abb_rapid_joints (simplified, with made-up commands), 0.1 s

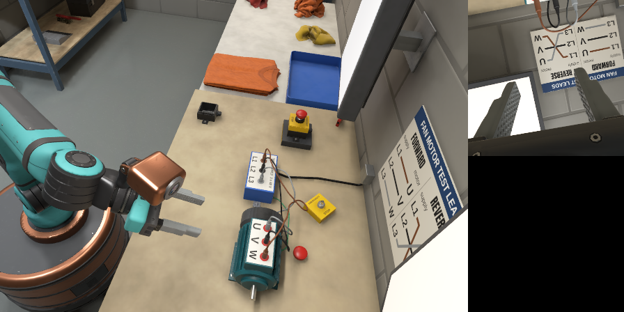R joints 42 1 92 57 44 -67, 712 -420 311, 91 -5 -41, 5 100 0, 60. Camera 744 -739 837, 6 67 -74, 100 -2 6
MoveAbsJ [42.5,0.8,91.7,57.4,43.6,-67.1], v10, fine, tool0;
g_MoveTo 60.2;

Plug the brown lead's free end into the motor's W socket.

Stop;
